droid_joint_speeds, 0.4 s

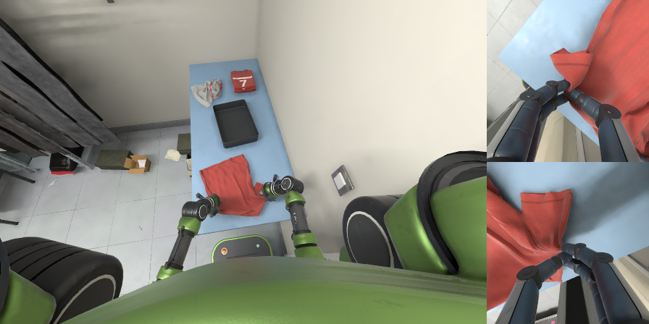R joints 5 -20 102 -140 72 -81, 348 -178 900, 0 0 -100, -40 -92 0, 0, tips 0 -2 142, 12 -1 145, -12 -3 145. L joints -20 -26 107 22 -46 145, 322 103 906, 0 0 -100, 71 -71 0, 0, tips 0 8 145, 12 -5 147, -12 -5 147. Torso joints 832. Base. Head -8 62. Camera 95 -9 1818, 46 -7 -88, -14 -99 0

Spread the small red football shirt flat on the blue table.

[0.15, -0.08, 0.28, -0.03, 0.14, 0.15, 1.00, 0.000, 0.000, 0.000, 0.000, 0.000, 0.000, 0.000, 0.000, 0.000, -0.05, 0.07, 0.12, -0.10, -0.17, 0.16, 1.00, 0.000, 0.000, 0.000, 0.000, 0.000, 0.000, 0.000, 0.000, 0.000, 0.000, 0.000, 0.000, 0.000, 0.00, 0.00]
